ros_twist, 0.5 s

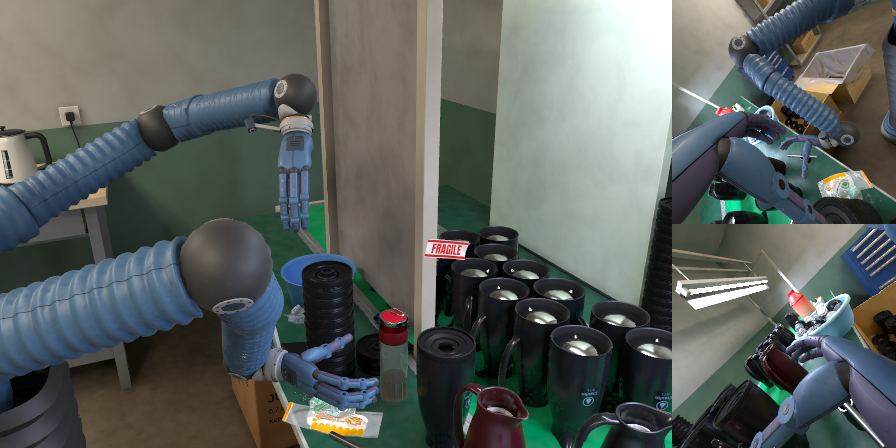R 759 -224 929, 99 -11 0, -11 -99 0, 116, tips 15 -40 132, 23 122 135, 6 123 135, -10 124 130. L 695 -37 1174, 0 0 -100, 32 95 0, 116, tips 15 27 139, 23 -111 142, 6 -111 142, -10 -112 138. Camera 415 -1094 1574, 31 88 -37, 94 -34 -4

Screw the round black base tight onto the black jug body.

right_twist: {linear: {x: -0.001, y: 0.003, z: -0.001}, angular: {x: 0.00, y: 0.00, z: 0.00}}
right_gripper: {position: 0.116}
right_thumb: {thumb_x: 0.000, thumb_y: 0.000, thumb_z: 0.000}
right_index: {index_x: 0.000, index_y: 0.000, index_z: 0.000}
right_middle: {middle_x: 0.000, middle_y: 0.000, middle_z: 0.000}
right_ring: {ring_x: 0.000, ring_y: 0.000, ring_z: 0.000}
left_twist: {linear: {x: 0.000, y: 0.000, z: 0.000}, angular: {x: 0.00, y: 0.00, z: 0.00}}
left_gripper: {position: 0.116}
left_thumb: {thumb_x: 0.000, thumb_y: 0.000, thumb_z: 0.000}
left_index: {index_x: 0.000, index_y: 0.000, index_z: 0.000}
left_middle: {middle_x: 0.000, middle_y: 0.000, middle_z: 0.000}
left_ring: {ring_x: 0.000, ring_y: 0.000, ring_z: 0.000}
